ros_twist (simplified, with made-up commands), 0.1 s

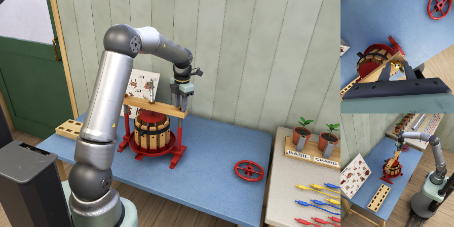R 569 -60 290, 0 0 -100, -54 -84 0, 36. Base. Camera -347 -399 832, 79 34 -51, 40 -92 2

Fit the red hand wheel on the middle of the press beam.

twist: {linear: {x: 0.006, y: -0.058, z: 0.112}, angular: {x: 0.00, y: 0.00, z: 0.10}}
gripper: {position: 0.036}
cmd_vel: {linear: {x: 0.000, y: 0.000}, angular: {z: 0.00}}
